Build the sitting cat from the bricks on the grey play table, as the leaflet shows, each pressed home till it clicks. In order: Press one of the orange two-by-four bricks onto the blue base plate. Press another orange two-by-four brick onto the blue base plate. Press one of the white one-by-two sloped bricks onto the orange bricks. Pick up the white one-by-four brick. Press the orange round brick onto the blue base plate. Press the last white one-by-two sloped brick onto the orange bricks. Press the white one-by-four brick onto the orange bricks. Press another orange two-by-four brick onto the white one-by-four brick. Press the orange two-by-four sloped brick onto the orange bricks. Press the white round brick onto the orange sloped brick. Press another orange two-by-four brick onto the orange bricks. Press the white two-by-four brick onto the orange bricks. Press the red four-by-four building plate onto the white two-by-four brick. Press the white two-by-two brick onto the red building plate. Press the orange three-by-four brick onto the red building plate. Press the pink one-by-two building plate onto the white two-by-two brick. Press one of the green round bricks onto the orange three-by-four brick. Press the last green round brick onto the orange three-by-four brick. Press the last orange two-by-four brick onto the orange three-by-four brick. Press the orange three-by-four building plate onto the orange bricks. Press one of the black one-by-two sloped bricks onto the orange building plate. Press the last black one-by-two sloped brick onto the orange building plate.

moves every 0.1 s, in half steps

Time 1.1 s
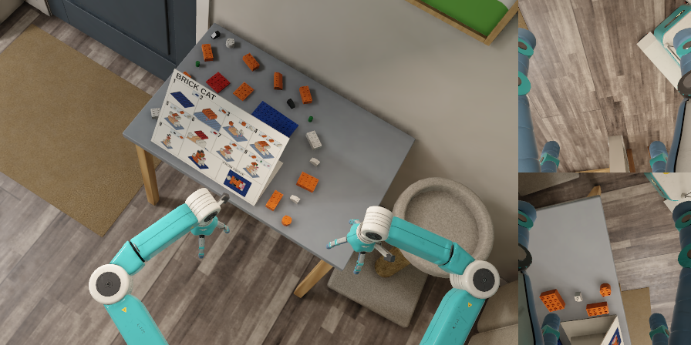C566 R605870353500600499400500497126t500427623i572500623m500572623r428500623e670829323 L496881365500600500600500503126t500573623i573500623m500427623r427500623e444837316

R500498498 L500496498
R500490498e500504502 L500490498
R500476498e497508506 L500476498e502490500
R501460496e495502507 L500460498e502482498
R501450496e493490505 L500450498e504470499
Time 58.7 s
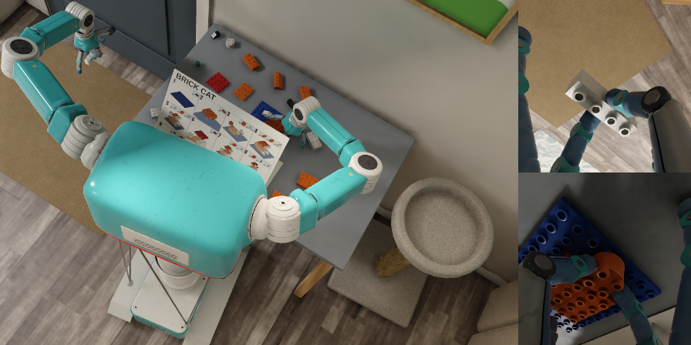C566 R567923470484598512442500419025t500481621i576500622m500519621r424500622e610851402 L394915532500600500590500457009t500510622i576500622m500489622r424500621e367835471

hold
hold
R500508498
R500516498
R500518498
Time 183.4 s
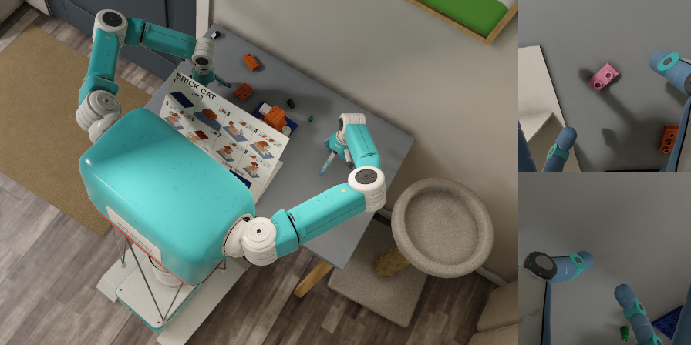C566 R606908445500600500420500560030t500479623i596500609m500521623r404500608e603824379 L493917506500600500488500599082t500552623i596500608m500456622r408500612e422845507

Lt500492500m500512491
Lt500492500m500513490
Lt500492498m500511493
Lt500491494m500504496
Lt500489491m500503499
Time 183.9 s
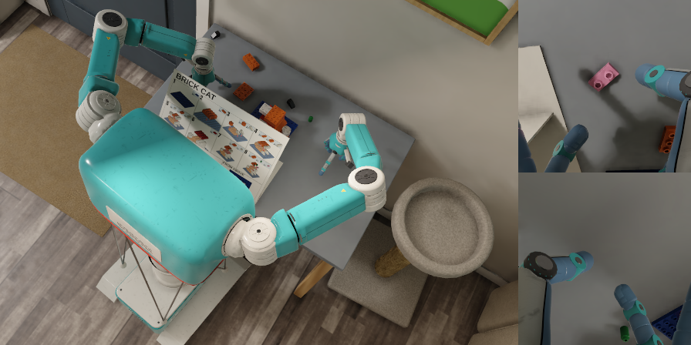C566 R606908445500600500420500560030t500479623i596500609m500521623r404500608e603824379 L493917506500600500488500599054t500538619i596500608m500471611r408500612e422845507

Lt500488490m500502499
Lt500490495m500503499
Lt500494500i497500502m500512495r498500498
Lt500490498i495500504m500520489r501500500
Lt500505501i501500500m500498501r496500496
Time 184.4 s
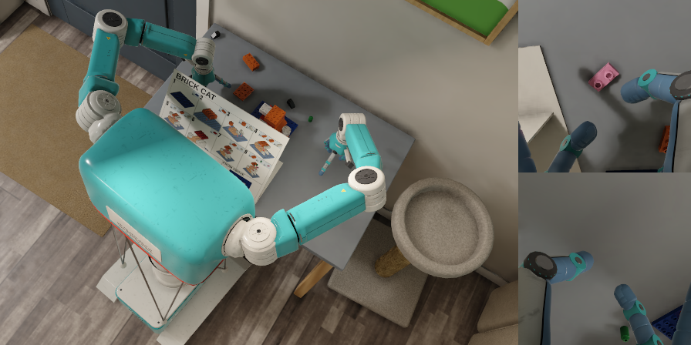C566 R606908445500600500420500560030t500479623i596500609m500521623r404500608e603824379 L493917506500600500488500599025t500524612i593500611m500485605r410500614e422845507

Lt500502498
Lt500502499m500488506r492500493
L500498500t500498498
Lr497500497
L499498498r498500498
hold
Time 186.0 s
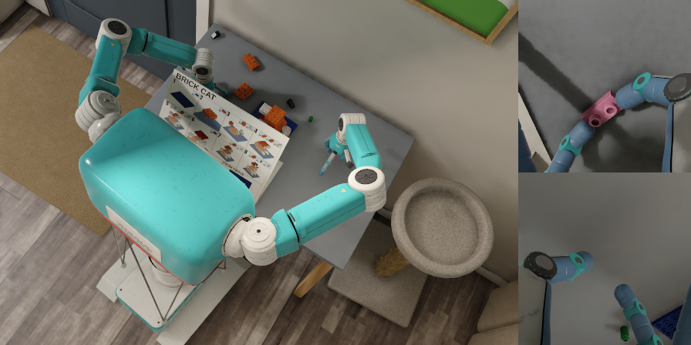C566 R606908445500600500420500560030t500479623i596500609m500521623r404500608e603824379 L493931506500600500488500599028t500520611i596500609m500479612r406500611e424853505

Lt500500499m500502498
Lt500498498i496500503m500506496r500500499
Lt500497497i495500504m500509494r503500502
L499496498t500499499i495500504m500504498r504500503
L499490498i495500504
L500478500t500497499i495500504m500505499
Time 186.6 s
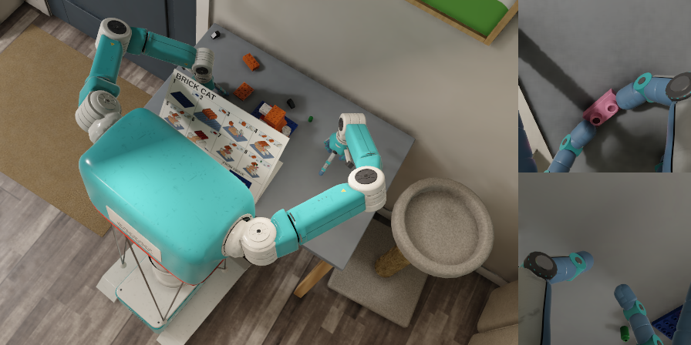C566 R606908445500600500420500560030t500479623i596500609m500521623r404500608e603824379 L493930506500600500488500599027t500521610i590500613m500481610r413500616e424853506

L502466499t500496498i494500504m500506498r499500499
L510456494501504502500t500495497i494500504m500507497r499500500e513474506
L538444482501516502500t500494497i494500504m500508496r499500500
R499498498 L569432471500528500500i494500503r500500499
L586432465500534500500i494500503r501500501
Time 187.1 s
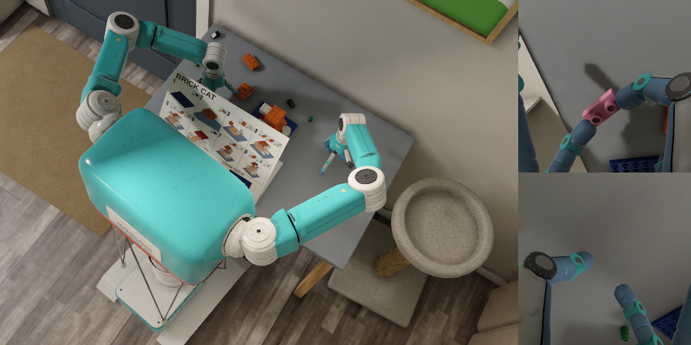C566 R606908445500600500420500560030t500479623i596500609m500521623r404500608e603824379 L501917503500600500500500600027t500521611i583500618m500481611r414500617e431846507

L591434462500538500500
L593434461500538500500i495500502m500509495
L595438460500538500500
L598454458500540500500
L601468459502542499500
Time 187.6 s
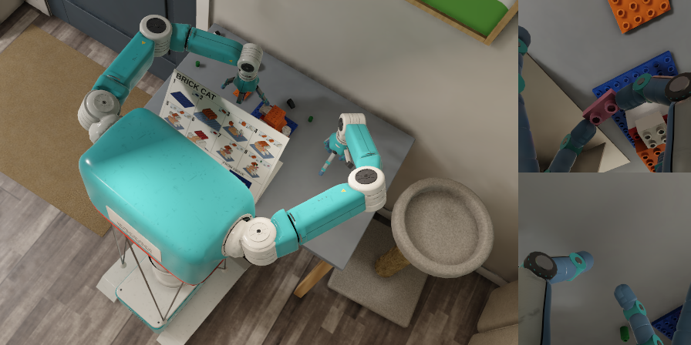C566 R606908444500600500420500560030t500479623i596500609m500521623r404500608e603824379 L527902493499600500536500593027t500520611i576500621m500481611r415500618e456840501

L599482460501542497500
L584496465501534497500
R498496501 L551514477502520499500
L520522491500508500500
L503514498
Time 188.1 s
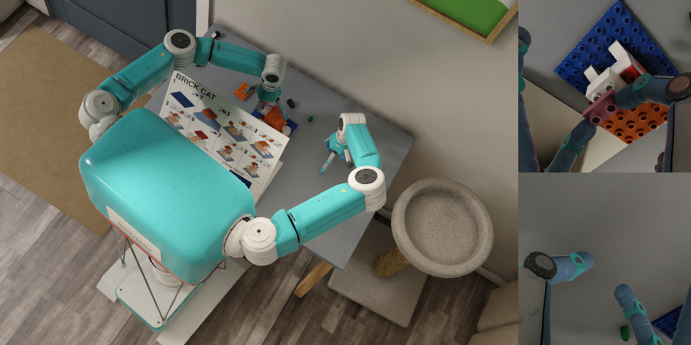C566 R606908445500600500420500560030t500479623i596500609m500521623r404500608e603824379 L546903485499600500559501581027t500520611i576500621m500481611r415500618e474841490

L499504498
L499500498502500499500
R499498498
L499498498
hold
L499500498
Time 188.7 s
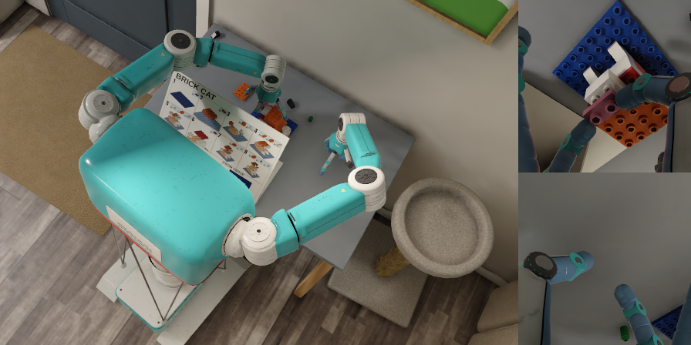C566 R606908445500600500420500560030t500479623i596500609m500521623r404500608e603824379 L546904485500600500559500581027t500520611i576500621m500481611r415500618e474841490

L497506499
L497512499
L497510499
L499504498
L499504498
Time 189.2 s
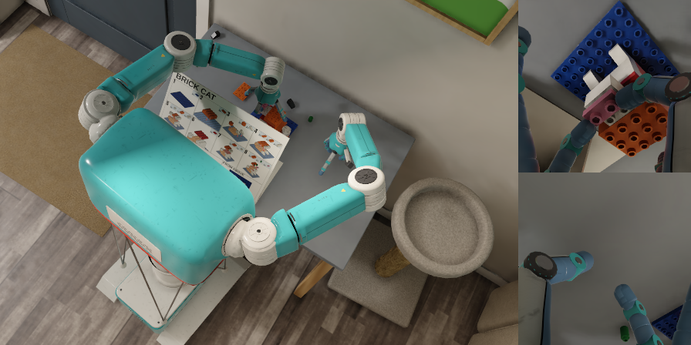C566 R606908445500600500420500560030t500479623i596500609m500521623r404500608e603824379 L546907485500600500558500581027t500520611i576500621m500481611r415500618e474843490

L499504498
hold
L499500498
hold
hold
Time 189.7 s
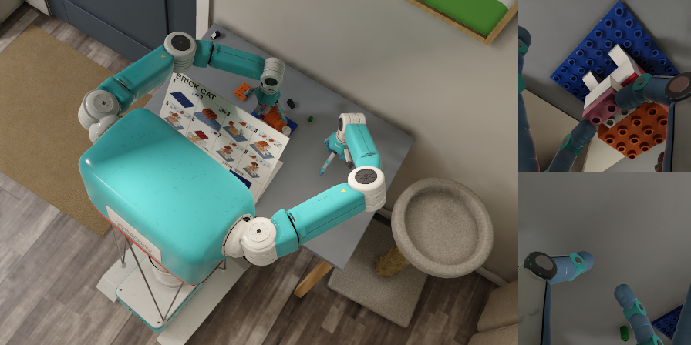C566 R606908445500600500420500560030t500479623i596500609m500521623r404500608e603824379 L546907485500600500558500581027t500521611i576500621m500481611r415500618e474843490

L499506498
L499512498
L501516497
L501516497
R501498497 L501516497
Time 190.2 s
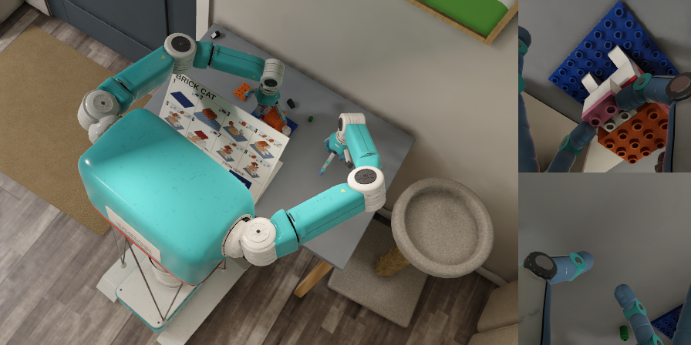C566 R606908445500600500420500560030t500479623i596500609m500521623r404500608e603824379 L546909485500600501558499581027t500521609i576500621m500480609r415500618e475844489

hold
L500514496
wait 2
L499502498t500496499m500507498
L499500498t500499499m500502499
Lt500501500m500499500
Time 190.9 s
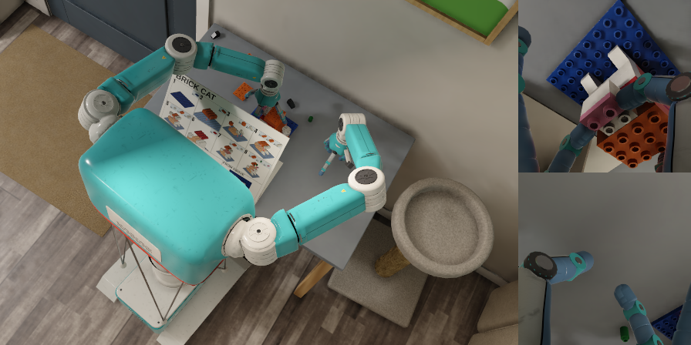C566 R606908444500600500420500560030t500479623i596500609m500521623r404500608e603824379 L546910485500600500559500581028t500522610i576500621m500480610r415500618e475845489

L499498498t500502500m500498500
Lt500503500m500497500
L500492500t500503500m500497500
L500482500t500503500i503500499m500497500r499500499
L501476497t500495501i521500487m500503501r489500491
L508482493
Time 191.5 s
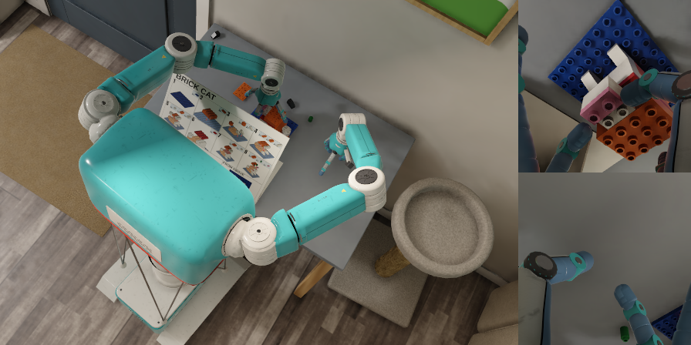C566 R606908444500600500420500560030t500479623i596500609m500521623r404500608e603824379 L546907485500600500559500581035t500524610i581500619m500477610r413500616e475843489

L514490489
L512496488t500496500m500504500
L503500494t500497500m500505500
Lt500497500
Lt500497500m500505500
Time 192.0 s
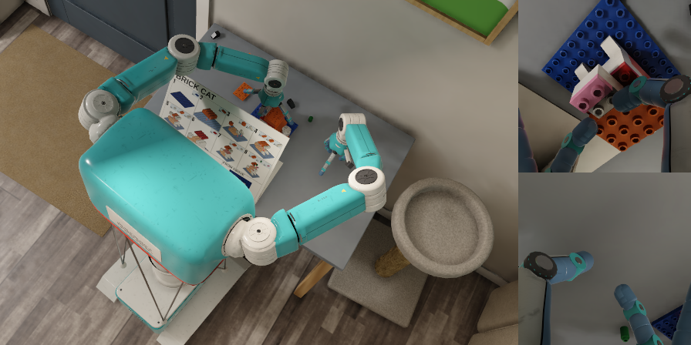C566 R606908444500600500420500560030t500479623i596500609m500521623r404500608e603824379 L549907483500600500559500581021t500517611i596500609m500483611r404500609e477843487

Lt500496500m500505500
Lt500496500m500505500
Lt500496500m500505500
Lt500496500m500504500
Lt500498499m500503498
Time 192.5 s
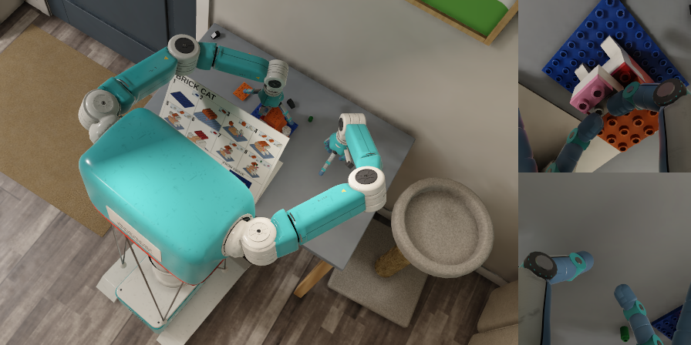C566 R606908444500600500420500560030t500479623i596500609m500521623r404500608e603824379 L549907483500600500559500581010t500512611i596500609m500489611r404500609e477843488

Lt500493496i498500502m500510493r503500503
L500498500t500499499i499500500m500503498r499500500
L500502500t500496497i498500502m500507496r503500503
L499506498t500501501i501500499m500498502r499500499
L499510498t500501502i503500497m500496503
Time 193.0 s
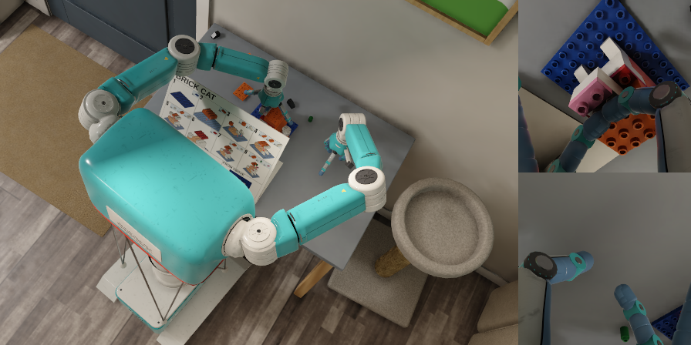C566 R606908444500600500420500560030t500479623i596500609m500521623r404500608e603824379 L549908484500600500558500581000t500507608i593500611m500496607r406500610e477844487

L499510498i503500497m500495504
L498508497
L498510497t500502503i503500497r498500498
Lt500502504m500496504
Lt500503505m500495505
hold
Lt500504505m500494505
Lt500505505m500494505
Lt500505506m500493506
L498506497t500506506
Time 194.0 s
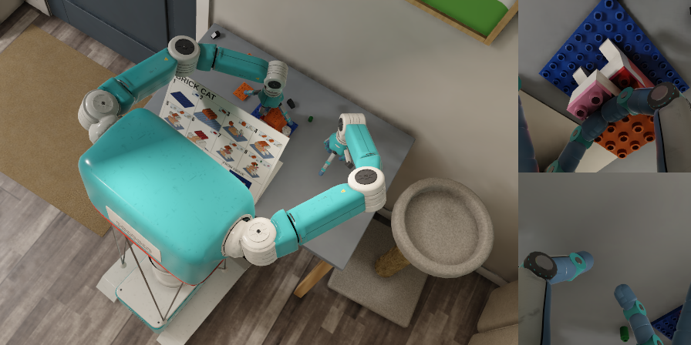C566 R606908444500600500420500560030t500479623i596500609m500521623r404500608e603824379 L549908484500600501558499581000t500507609i594500611m500494609r406500610e477844487

L498500497m500492506
L498500497t500506506m500492506
L499500498t500506505
L499500498m500494505
L499498498
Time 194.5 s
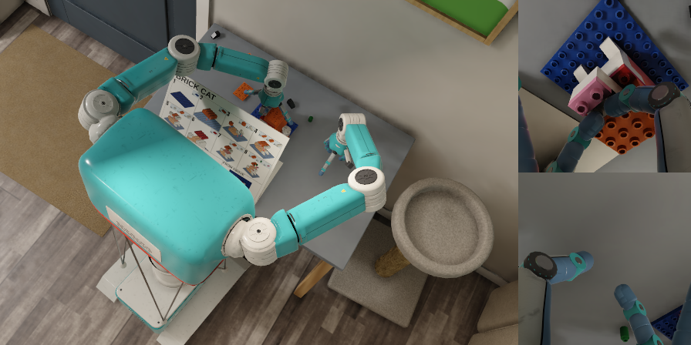C566 R606908444500600500420500560030t500479623i596500609m500521623r404500608e603824379 L549907484500600501558500581006t500509613i594500610m500490613r406500610e477843487

L499494498m500495503
L499492498t500503502m500496502
L499492498t500502500m500498500
Lt500499498m500502498
L497496499t500496497m500505497
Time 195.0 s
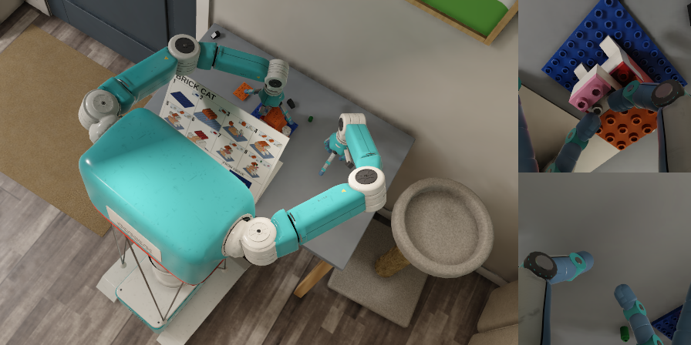C566 R606908444500600500420500560030t500479623i596500609m500521623r404500608e603824379 L549906483500600500559500581013t500513614i594500610m500486614r405500610e477843487

Lt500496497m500505497
Lm500503498
L499498498t500506505m500494505
Lt500526514m500473514
Lt500547514m500451514
